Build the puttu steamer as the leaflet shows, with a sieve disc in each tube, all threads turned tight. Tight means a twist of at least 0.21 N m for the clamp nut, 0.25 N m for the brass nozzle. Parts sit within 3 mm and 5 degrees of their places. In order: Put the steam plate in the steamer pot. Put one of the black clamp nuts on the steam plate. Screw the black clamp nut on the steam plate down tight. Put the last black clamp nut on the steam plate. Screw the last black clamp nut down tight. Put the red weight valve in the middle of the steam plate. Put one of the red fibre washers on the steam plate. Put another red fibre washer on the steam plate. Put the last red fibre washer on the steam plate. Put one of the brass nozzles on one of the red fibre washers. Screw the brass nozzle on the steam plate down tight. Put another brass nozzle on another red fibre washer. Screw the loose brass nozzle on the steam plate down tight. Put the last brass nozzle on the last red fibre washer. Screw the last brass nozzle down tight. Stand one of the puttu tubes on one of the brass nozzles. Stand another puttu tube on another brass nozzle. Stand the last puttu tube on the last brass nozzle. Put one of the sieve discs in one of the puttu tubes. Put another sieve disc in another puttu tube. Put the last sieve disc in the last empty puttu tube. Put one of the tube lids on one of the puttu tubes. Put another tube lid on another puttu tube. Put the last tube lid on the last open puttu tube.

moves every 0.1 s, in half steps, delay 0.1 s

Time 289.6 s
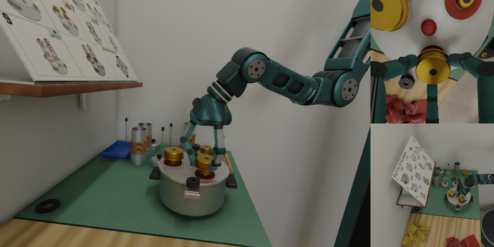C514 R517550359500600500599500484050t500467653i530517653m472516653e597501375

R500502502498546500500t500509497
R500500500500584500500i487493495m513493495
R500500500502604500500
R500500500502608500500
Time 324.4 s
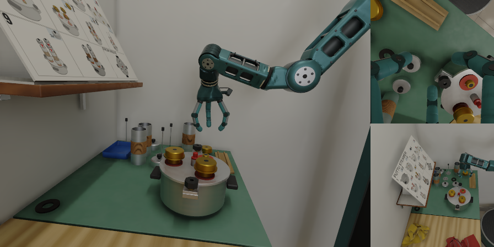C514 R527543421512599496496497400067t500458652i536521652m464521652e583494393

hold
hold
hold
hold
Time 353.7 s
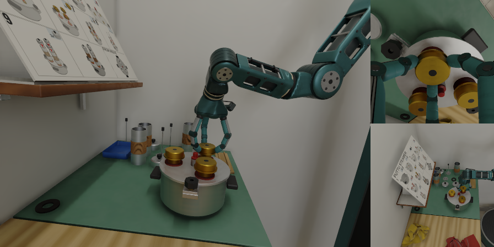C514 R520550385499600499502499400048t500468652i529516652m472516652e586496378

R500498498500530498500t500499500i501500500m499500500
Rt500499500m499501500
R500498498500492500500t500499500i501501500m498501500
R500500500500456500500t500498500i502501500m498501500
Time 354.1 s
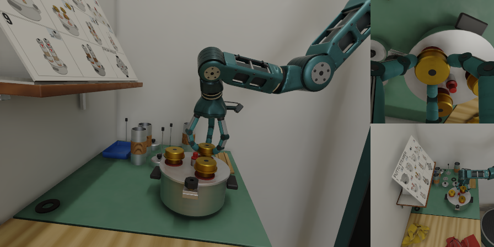C514 R520550385500600500472500404052t500465652i530517652m471517652e581493377

R500500500500418500500t500498500i503502500m498501500
R502500500500396500500t500498500i502501500m498501500
R502500500500390500500m498501500
R502500502500390500500t500499500m498501500
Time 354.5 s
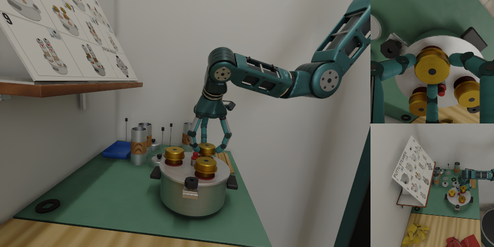C514 R520550384500600500529499404057t500463652i532519652m469518652e591499378

R502500502500392502500t500502500i498499500m502499500
R502500502500392502500t500505500i496498500m504498500
R500500502500398502500
R498500502500434502500t500505500i496498500m504498500
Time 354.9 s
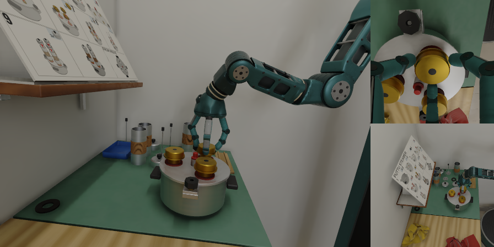C514 R520550384500600500587500451053t500465652i530518652m470517652e601503382

R500502500500474500500t500501500i498499500m501499500
Rt500504499i493496498m506496498
R500502500498508500500t500508497i489494496m511494496
R500502500498544500500t500509497i487493496m512493496
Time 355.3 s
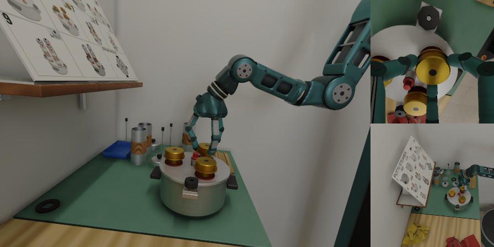C514 R520550385500600500595500470050t500467652i529517652m472516652e602504383

R502500500500582500500
R500500498502604500500
R500500498502610500500
R500500498500610500500
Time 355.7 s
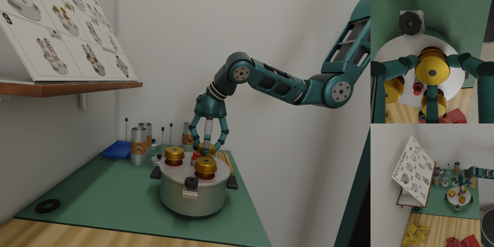C514 R520550385500600500564500423048t500468652i529517652m472516652e595501379

R500500498500610500500
R500500498500610498500
R500500498500604498500
R500498498502568498500
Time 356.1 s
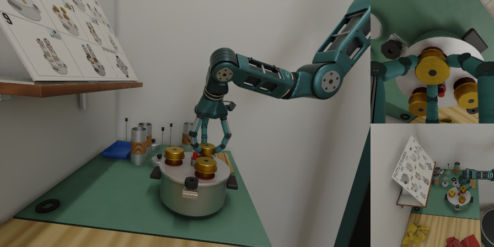C514 R520550385499600500492500400048t500468652i529517652m472516652e583494377

hold
hold
R500498498498500500500
hold
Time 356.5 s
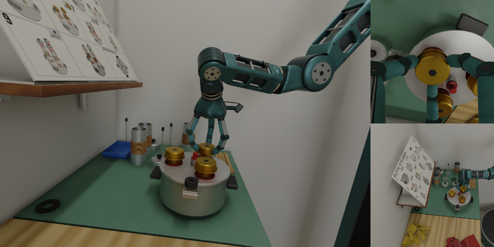C514 R520550385500600501472501404048t500468652i529516652m472516652e580493377

hold
R500500498t500506498i491495497m509495497
Rt500502499i497498499m503498499
Rt500499500i501500500m499500500
R500500498500492500500t500499500i501501500m499501500
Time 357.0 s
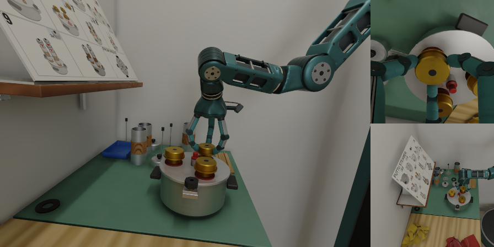C514 R520550385500600500472500404050t500467652i529517652m471516652e580493377

R500500498500456500500t500498500i502501500m498501500
R500500500500418500500t500498500i502501500m498501500
R502500500500396500500t500498500i503502500m497502500
R502500502500392500500t500498500i502501500
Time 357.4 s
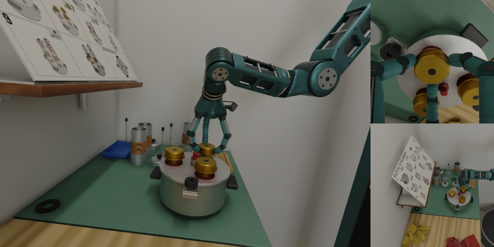C514 R520550384500600499519499402055t500464652i532518652m469518652e588497378

R502500502500390500500
R500500502500390502500t500503500i498499500m502499500
R500500502500392502500t500505500i496498500m504498500
R500500502500400502500
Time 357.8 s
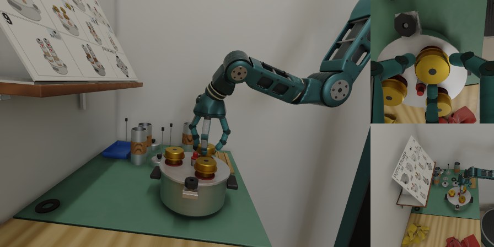C514 R520550384500600500583500444054t500465652i531518652m469518652e599503381

R500500502500434502500t500505500i496498500m504498500
R500502500t500501500i498499500m501499500
R500502500t500505498i493496498m506496498
R502502500500508498500t500508497i489494496m511494496
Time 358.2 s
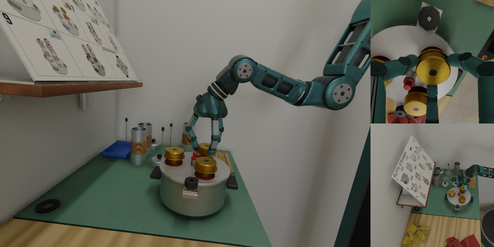C514 R520550385499600500595501470050t500467652i530517653m471517652e602504383

R502502500500544498500t500509497i487493495m513493495
R502500500500582498500m512493496
R502500498500604500500
R500500498500610500500
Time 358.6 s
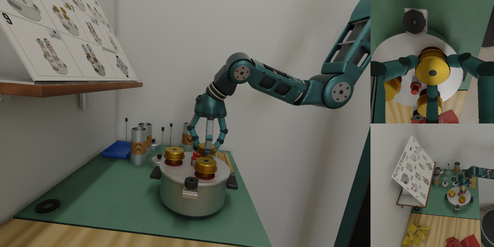C514 R520550385500600500571500430048t500468652i529517652m472516652e597502380

R500500498500610500500
R500500498502610500500
R500500498502610498500
R500500498500604498500t500506498i491495497m509495497
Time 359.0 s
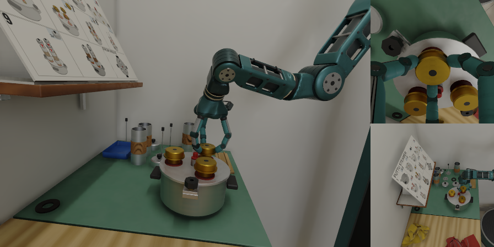C514 R520550385499600500501500400048t500468652i529517652m472516652e586496377

R500498498500568498500t500502499i497498499m503498499
R500498498500528498500t500499500i501500500m499500500
Rt500499500i501501500m499501500
R500500498500492500500t500499500i502501500m498501500
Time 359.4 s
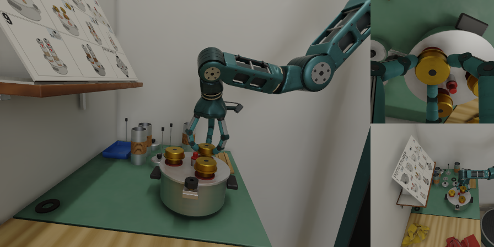C514 R520550385500600500471500404052t500466652i530517652m471517652e580492377

R500500498500456500500t500498500i502501500m498501500
R500500500500418500500t500498500i502501500m497501500
R502500500500396500500t500498500
R502500502500390500500
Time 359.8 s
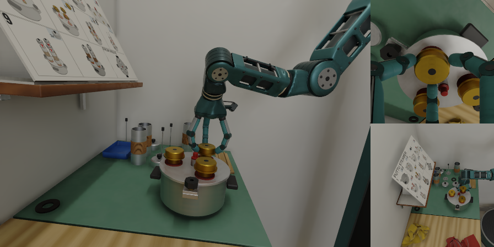C514 R520550384500600500519500402057t500464652i532518652m469518652e588497378

R502500502500390500500t500499500
R500500502500390502500t500502500i498499500m502499500
R500500500498392502500t500504500i496498500m503498500
R500500502498400502500t500504500
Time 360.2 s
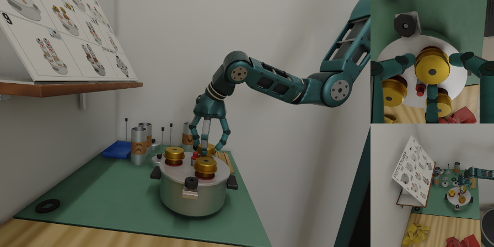C514 R520550384500600500582500443054t500465652i531518652m469518652e599503381

R500500502500434502500t500504500i496498500m503498500
R500502500500472500500t500504500i501501500m503498500
Rt500503499i496498499m504498499
R500502500500508500500t500506498i491495497m509495497
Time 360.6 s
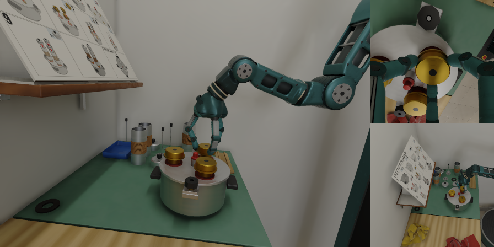C514 R520550385500600500595500470051t500467653i531518652m471517652e602504383

R502502500500544500500t500509497i486492495m512493496
R502500500500582500500
R500500500500604500500i488493496
R500500500500610500500
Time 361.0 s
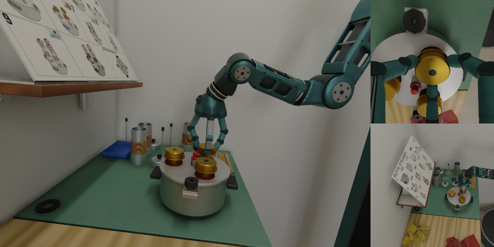C514 R520551385500600499571500430048t500468652i529517652m472516652e598502380

R500500500502610500500
R500500498502610498500
R500500498500610498500
R500500500500602500500
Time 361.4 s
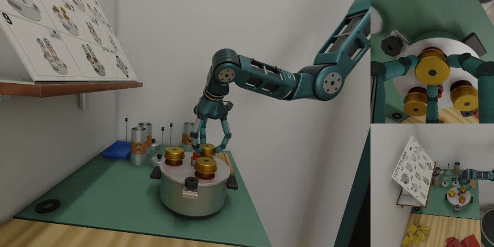C514 R520551385500600500511500401048t500468652i529517652m472516652e589498378

R500498500500568500500
hold
hold
hold
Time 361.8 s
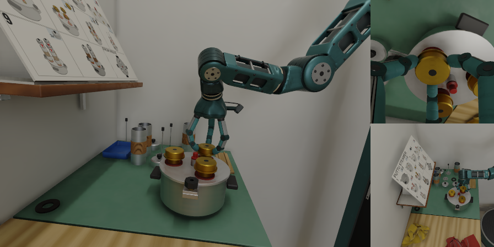C514 R520551385500600500471500404048t500468652i529517652m472516652e581493377

hold
hold
R499498496
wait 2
Rt500507498i492495498m508496498
